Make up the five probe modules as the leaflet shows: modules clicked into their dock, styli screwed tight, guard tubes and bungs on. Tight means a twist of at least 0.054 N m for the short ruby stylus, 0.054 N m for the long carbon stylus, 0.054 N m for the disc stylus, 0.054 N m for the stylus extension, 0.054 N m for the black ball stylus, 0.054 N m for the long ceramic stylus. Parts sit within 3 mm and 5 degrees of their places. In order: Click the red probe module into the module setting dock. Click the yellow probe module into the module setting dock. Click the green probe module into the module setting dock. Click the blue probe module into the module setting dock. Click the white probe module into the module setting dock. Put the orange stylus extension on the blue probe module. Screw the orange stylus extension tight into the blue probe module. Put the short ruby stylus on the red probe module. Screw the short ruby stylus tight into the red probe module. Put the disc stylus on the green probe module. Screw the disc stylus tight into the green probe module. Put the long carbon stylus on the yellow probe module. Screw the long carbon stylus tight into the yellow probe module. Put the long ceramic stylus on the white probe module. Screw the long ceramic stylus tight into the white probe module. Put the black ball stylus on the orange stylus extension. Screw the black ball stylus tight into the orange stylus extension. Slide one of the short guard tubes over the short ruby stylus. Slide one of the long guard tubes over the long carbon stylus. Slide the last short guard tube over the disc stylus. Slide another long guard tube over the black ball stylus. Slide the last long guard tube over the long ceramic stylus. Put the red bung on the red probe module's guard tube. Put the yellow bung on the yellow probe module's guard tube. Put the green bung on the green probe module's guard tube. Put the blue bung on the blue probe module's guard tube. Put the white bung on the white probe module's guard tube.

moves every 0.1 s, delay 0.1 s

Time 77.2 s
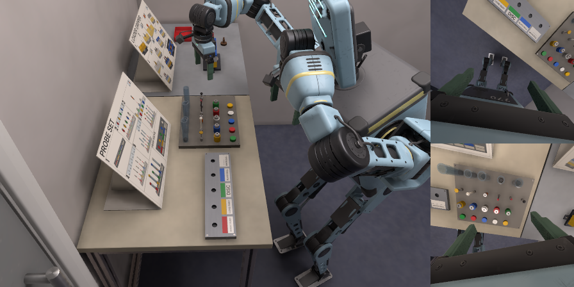C545 R491681536500600500459500591110e542639592 L552660449501600500459500591110e566632377

hold
B500499499
B499496498
B498493495
B497489493
B496485490
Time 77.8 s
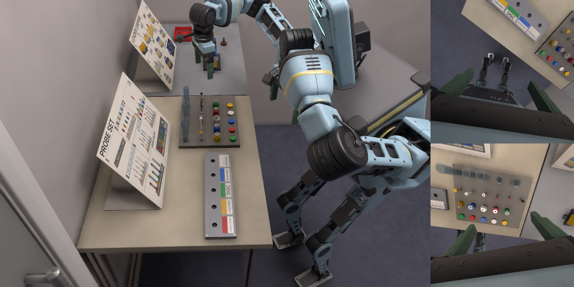C545 R491681539500600500460500592110e543639596 L552660451501600500460500592110e565632381

B495481488
B494478486
B493476484
B492473481
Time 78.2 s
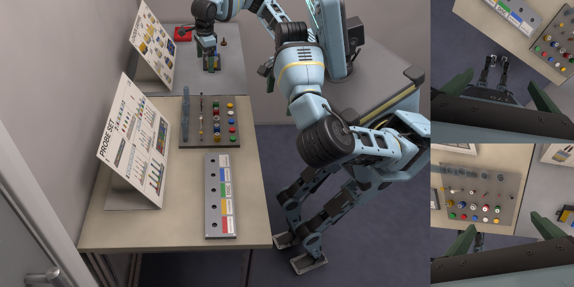C545 R492681553500600500463500593110e547639609 L549660463501600500463500593110e559632392

B492470480
B491468479
B490466477
B490464476
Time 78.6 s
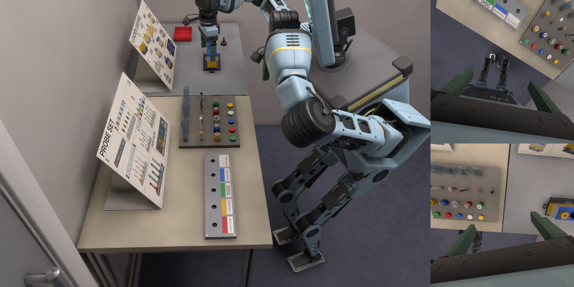C545 R495681574500600500469500595110e554639627 L547660481501600500469500595110e552632411

B489463475
B489462475
B489462474
B489461474
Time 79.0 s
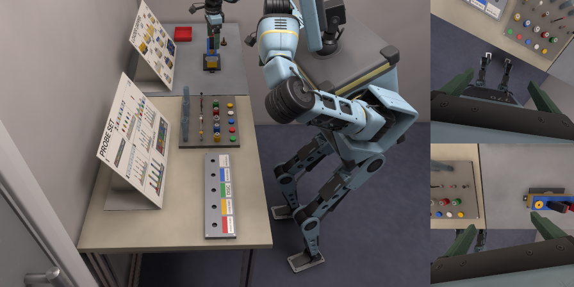C545 R501681600500600500476500597110e563639649 L546660503501600500476500597110e546632433

B489461474
B489462475
B489463475
B489463475
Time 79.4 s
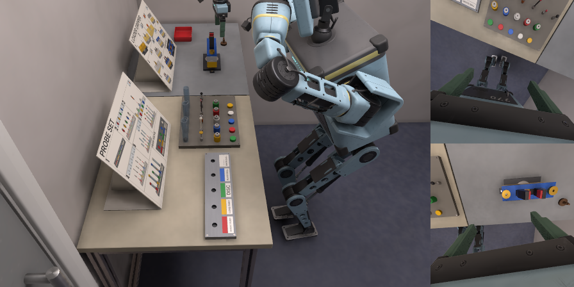C545 R509681626500600500484500599110e575639670 L546660526501600500484500599110e541632456

B490465476
B491467478
B491469480
B492471481
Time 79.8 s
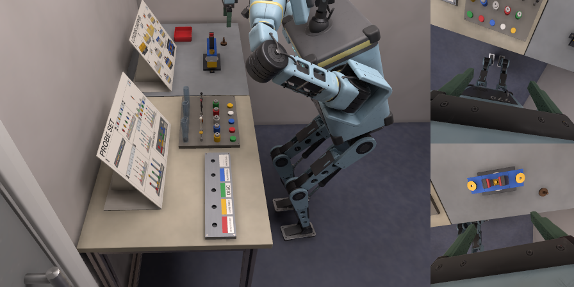C545 R518681649500600500491500600110e586639688 L548660547501600500491500600110e538632476

B493474483
B494477484
B494480487
B495484489
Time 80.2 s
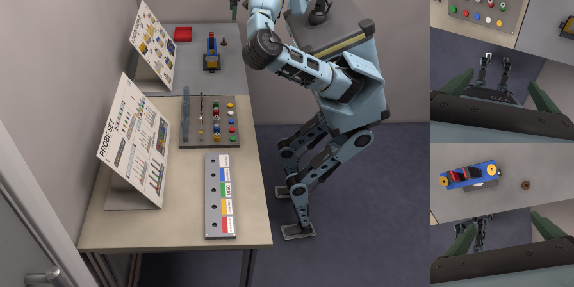C545 R525681666500600500496500600110e595639700 L550660562501600500496500600110e536632491

B497487491
B498491493
B499494496
hold
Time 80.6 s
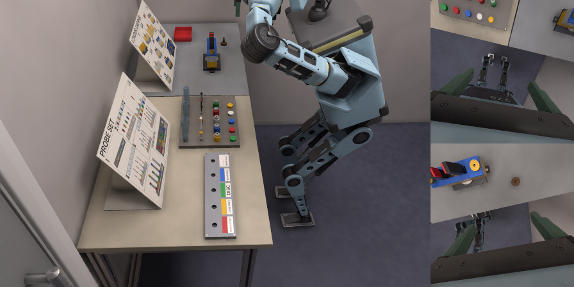C545 R529681673500600500498500600110e598639704 L551660569500600500498500600110e536632497

hold
L499501498500500500494
L492507494e501500490
L483514488500500500487e503498479
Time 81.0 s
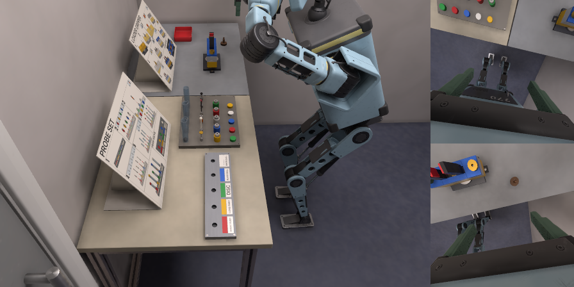C545 R529681673500600500498500600110e598639704 L551661568500600500498500600104e536632495

L473521479e504500470
L466527473500500500488e501510466
L462531470e498521466
L460532470500500500487e497526469
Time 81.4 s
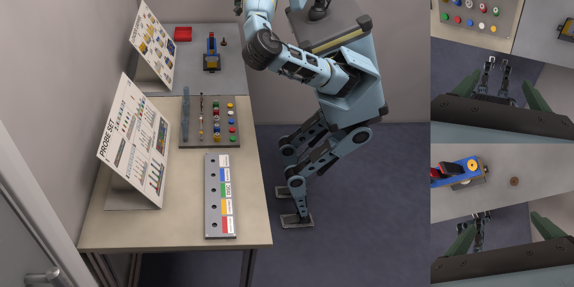C545 R529681673500600500498500600110e598639705 L538671559501600500498500600080e536636482

L460532470e498527472
L460532469500499501488e500526474
L461533469e502524475
L462533470500500501490
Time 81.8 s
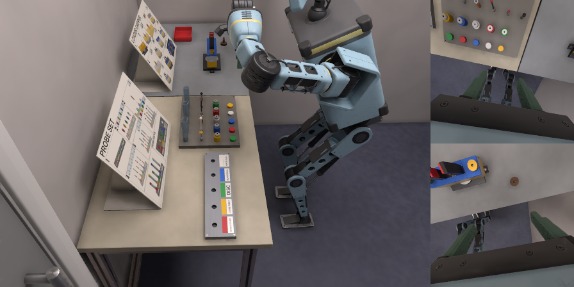C545 R529681673500600500498500600110e598639705 L521685546500600500498500600055e536647470

L464536473
L468539476500500500495
L475541481
L482542486
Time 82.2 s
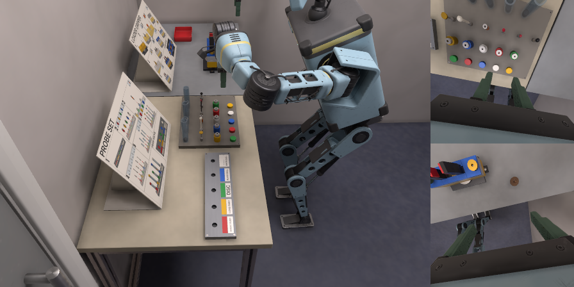C545 R529681673500600500498500600110e598638705 L506701535501600501498499600040e537658464

L490535493
L496525497
L500512500
L501504500
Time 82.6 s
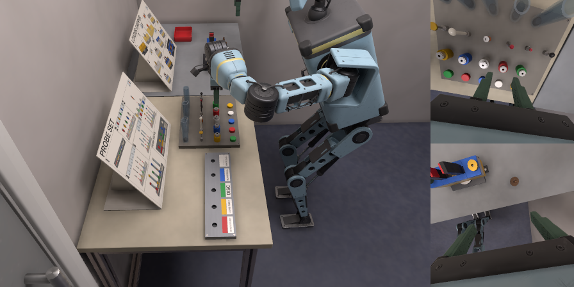C545 R529681673500600500498500600110e598638705 L502714532500600500498500600040e537664462

hold
hold
L500511501
L499522502
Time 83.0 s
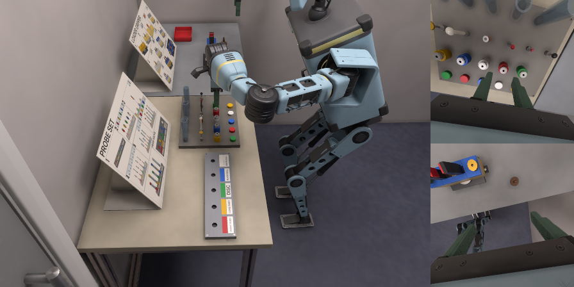C545 R529681673500600500498500600110e598638705 L502716532500600501498499600040e537665462

L499530502e498511502
L499531502
L500528501
L501522500
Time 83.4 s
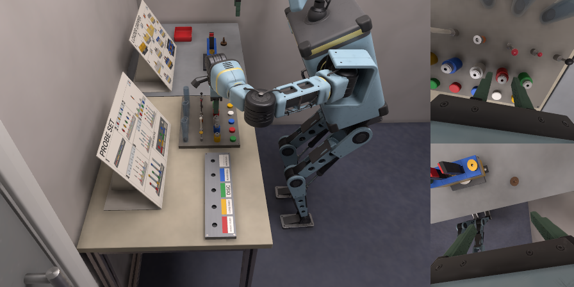C545 R529681673500600500498500600110e598639705 L502729533500600500498500600040e536670463

L500513500
L500504500500499500500
L500500500
L500500500500500500461
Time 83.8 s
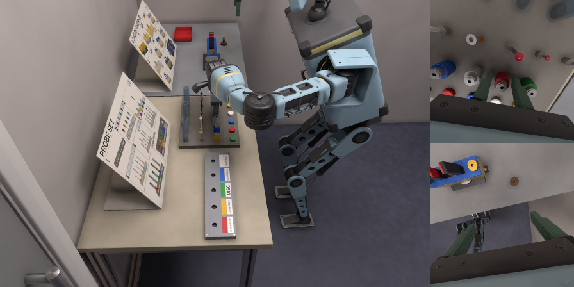C545 R529681673500600500498500600110e598639705 L502732533500600500497500600040e536672463

hold
hold
hold
L500498500
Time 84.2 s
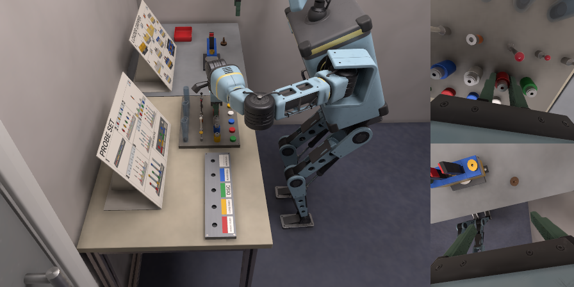C545 R529681673500600500498500600110e598639705 L502732533500600500497500600026e536672463

L500487499
L500474497
L500465488500498500500
L500463475499496500500
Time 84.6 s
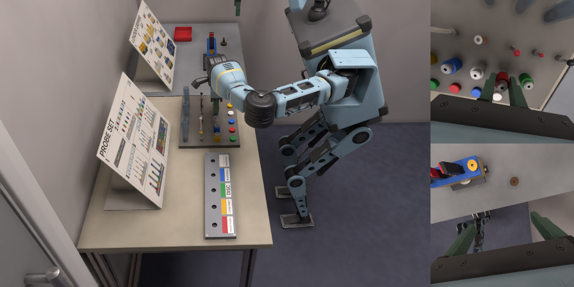C545 R529681673500600500498500600110e598639705 L502723531500600500496500600026e537668461

L500474461500494500500
L500489452500492500500
L500499447500491500500e527499465
L500502446500492500500e528498468
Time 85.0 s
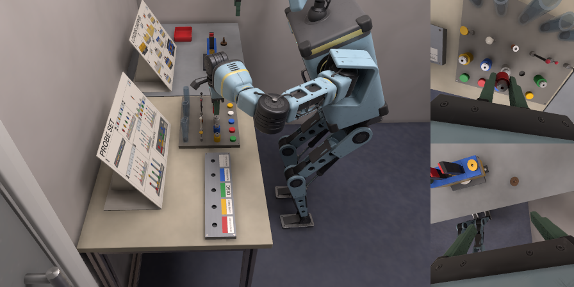C545 R529681673500600500498500600110e598639705 L502716511499600500485499599026e546665448

L500503446500492500500
L500503447499491500500
L500504446499491500500
L500503446500492500500
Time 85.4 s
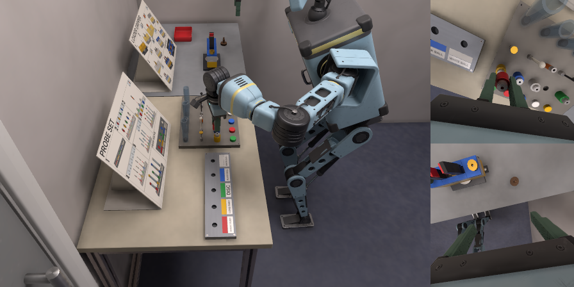C545 R529681673500600500498500600110e598639705 L501717488499600500473500596026e559666436

L500503446500492499500
L500502447499492500500
L500503447499491500500
L500503447500491500500e522499488
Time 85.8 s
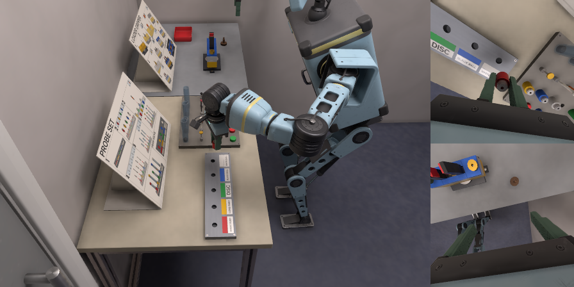C545 R529681673500600500498500600110e598639705 L501719465500600500461500592026e570667428

L500503447500492500500e520498490
L499502446500492500500
L500503446499491500500
L500503447499491500500
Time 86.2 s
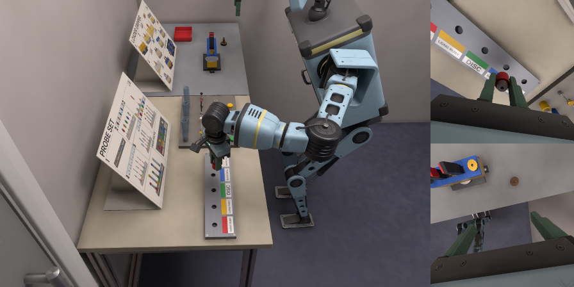C545 R529681673500600500498500600110e598639705 L501720442500600501450499586026e577667425

L500503447499492500500
L500503446500492500500
L500503447500491500500
L500503447500491500500
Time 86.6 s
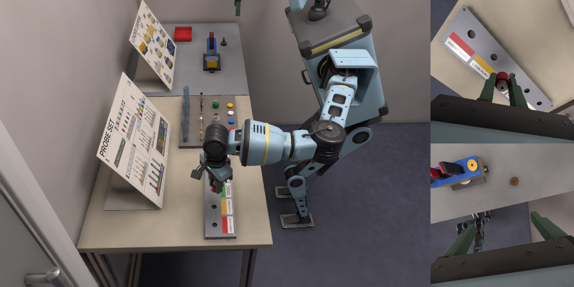C545 R529681673500600500498500600110e598639705 L501721419500600501439499579026e578668424

L500504448499492500500
L500507452499493500500e487499506
L499513468499495500500
L498516485
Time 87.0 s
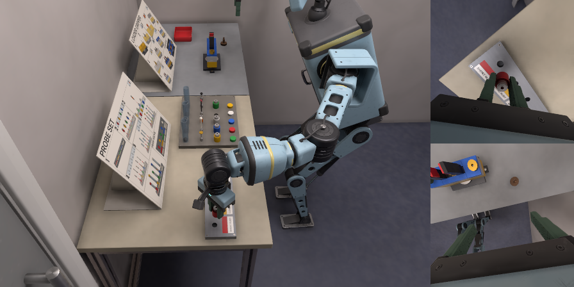C545 R529681673500600500498500600110e598639705 L501724399500600501431499573026e573669426

L499513496
hold
hold
hold
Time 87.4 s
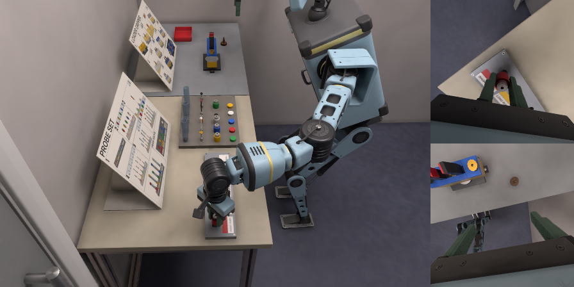C545 R529681673500600500498500600110e598639705 L501728398500600500431500572026e573670427

hold
hold
L499500501
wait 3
L499502500
L497505500500500501500
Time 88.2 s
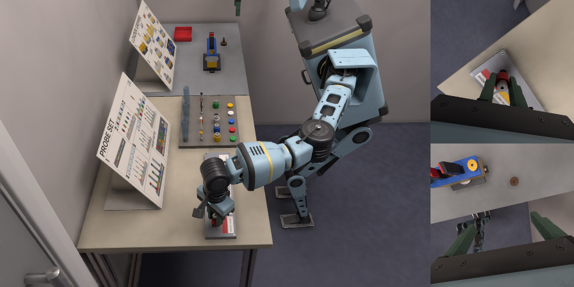C545 R529681673500600500498500600110e598639705 L500728398500600500431500572026e572670427

L497508500
L499510500
L500511501
L500512501500500500500
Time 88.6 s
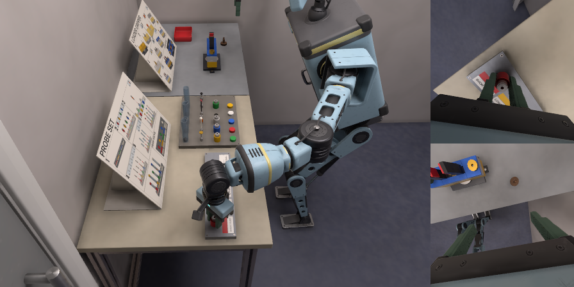C545 R529681673500600500498500600110e598639705 L500731398499600500431499572026e572671427

hold
hold
L500502501
L500498501
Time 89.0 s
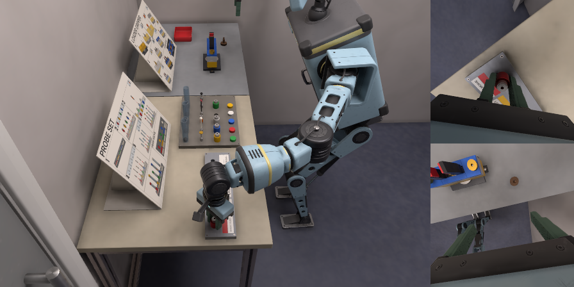C545 R529681673500600500498500600110e598639705 L500732398498600499431499572026e572671427

L500497501
hold
hold
L500497501500500500515
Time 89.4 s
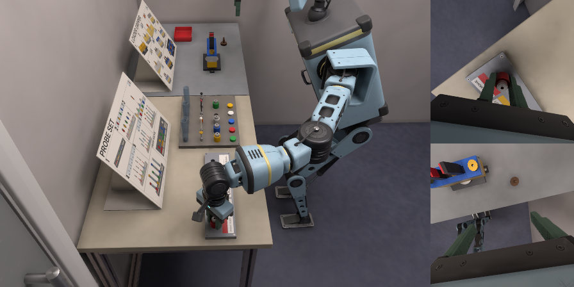C545 R529681673500600500498500600110e598639705 L500732398499600499431500572026e572671427

L500497501500500500513
hold
hold
L500499499
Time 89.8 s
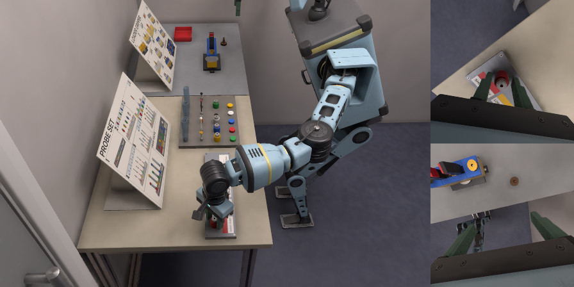C545 R529681673500600500498500600110e598639705 L500731399499600499431500572039e572671427

L500488500
L500476503
L501468514500503500500
L501468528500506500500
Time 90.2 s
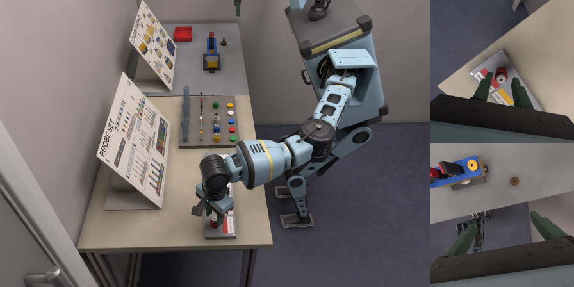C545 R529681673500600500498500600110e598639705 L500722401499600500432499573039e574668426

L501479540500509500500
L501491548500511500500
L502498551501511499500
L502500552501511499500e502498499
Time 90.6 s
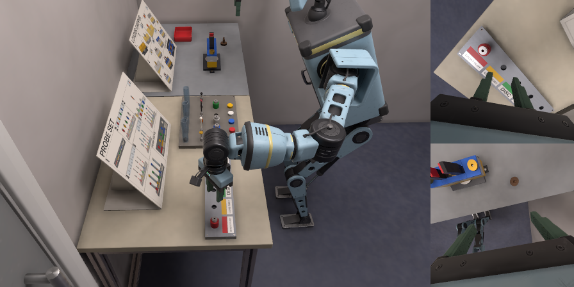C545 R529681673500600500498500600110e598639705 L500716420499600499444500583039e578667424

L501500553501512499500e501496500
L501499553500512500500
L502499552500512500500
L501498552501511500500
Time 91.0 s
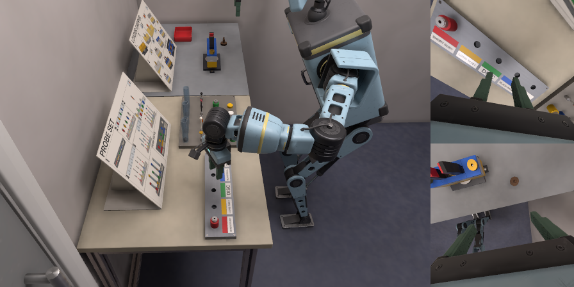C545 R529681673500600500498500600110e598639704 L501716443499600499459500591039e577666425

L501500552501511499500
L501499552501512499500
L501499552501512500500
L502499552500511500500
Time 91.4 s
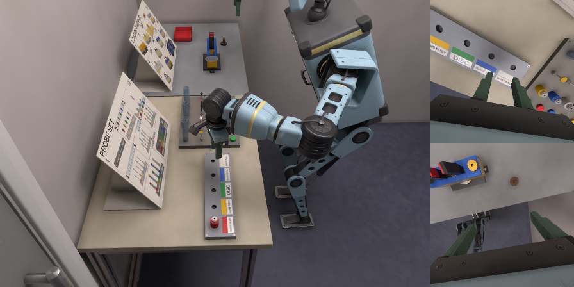C545 R529681673500600500498500600110e598639704 L502716465499600500475500597039e570666428

L502499552500511500500e477495514
L501500551501512500500
L501505548501511500500
L501511542500509500500
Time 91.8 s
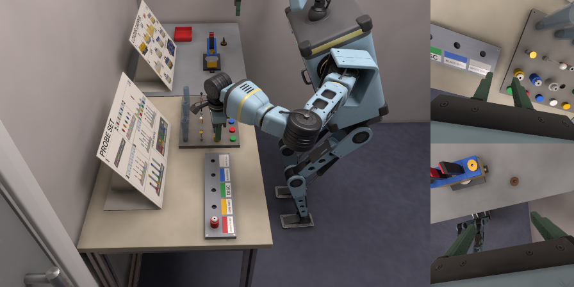C545 R529681673500600500498500600110e598639705 L503716487499600500492500600039e560665434

L500516526500506500500
L500519511
L501513502
hold
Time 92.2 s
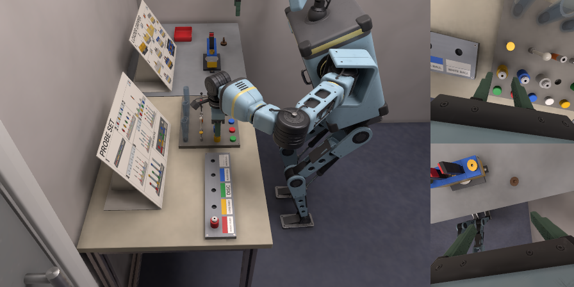C545 R529681673500600500498500600110e598639705 L503723494499600500497500600039e557668437

L500500500
hold
L500502500
L499510499
L499519499
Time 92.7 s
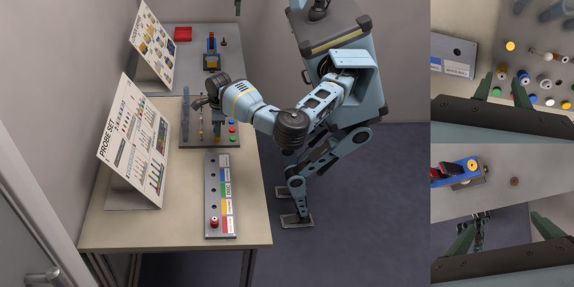C545 R529681673500600500498500600110e598639705 L503723494499600500497500600039e557669437

L499522500501500500500
L499518500
L500511500
hold
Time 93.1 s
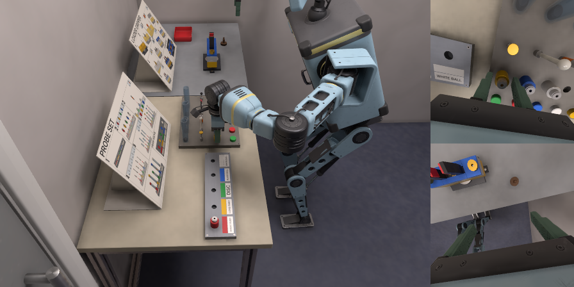C545 R529681673500600500498500600110e598639705 L503732494499600501497499600039e557672437

hold
L500500500500500500461
hold
hold
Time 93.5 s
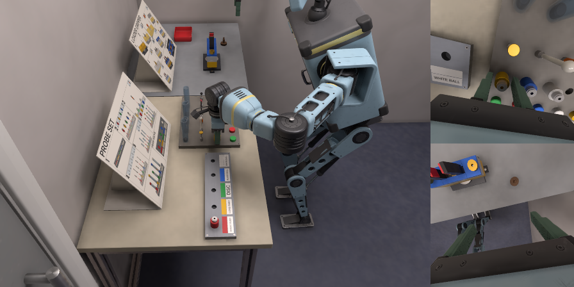C545 R529681673500600500498500600110e598639705 L503732494499600501497499600027e557672437

hold
L500498499
L500488498e500491500
L500478494
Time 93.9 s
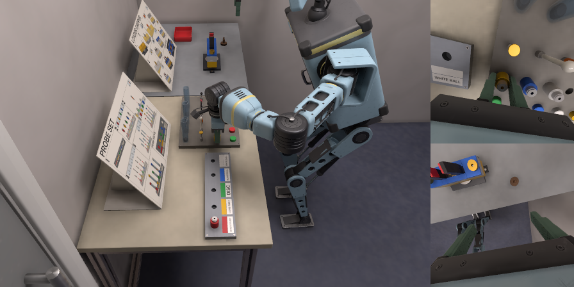C545 R529681673500600500498500600110e598639705 L503730493499600501497499600026e557671437

L499479479500496500500
L499486462500493500500
L498493451500491500500
L498497448499491500500
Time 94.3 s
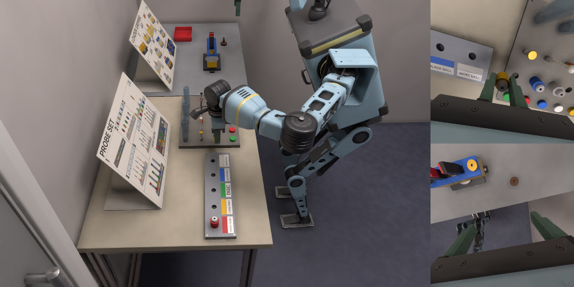C545 R529681673500600500498500600110e598639705 L502723479499600501488499599026e564668432

L498500448499491499500
L498500448500491500500
L498500448500490500500
L498499448499490500500e514497493
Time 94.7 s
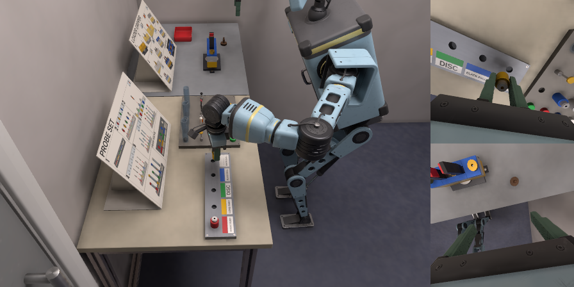C545 R529681673500600500498500600110e598639705 L501723457499600501475499597026e573669427

L498499449499491500500e513496494
L498499449500491500500
L498500448500491500500
L498499449499491500500
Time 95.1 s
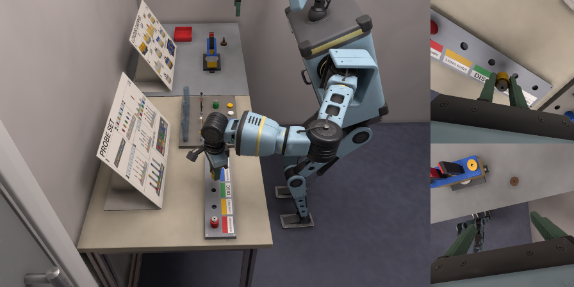C545 R529681673500600500498500600110e598639705 L500723435500600501462499592026e577668425

L498501450499491500500
L498504454499491500500
L499511469499494500500
L500516486
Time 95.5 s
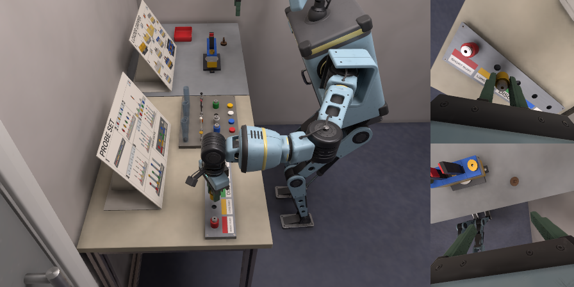C545 R529681673500600500498500600110e598639705 L499725416500600500451500587026e576669425

L499512497
L500505500500500501500
hold
hold
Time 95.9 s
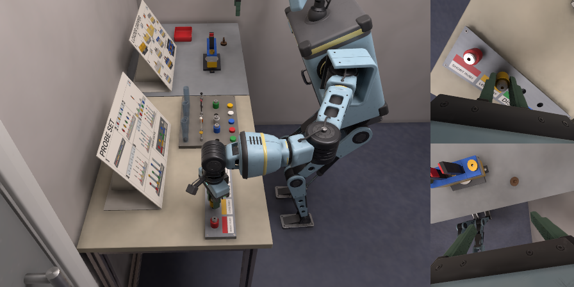C545 R529681673500600500498500600110e598639705 L499729415499600500451500587026e577670425

L500502500
L501505500
L501508500
L501509500
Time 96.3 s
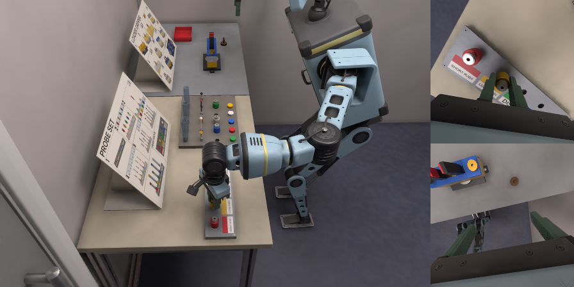C545 R529681673500600500498500600110e598639705 L499730415499600500451499587026e577671425

L500510500
L500512500
hold
hold
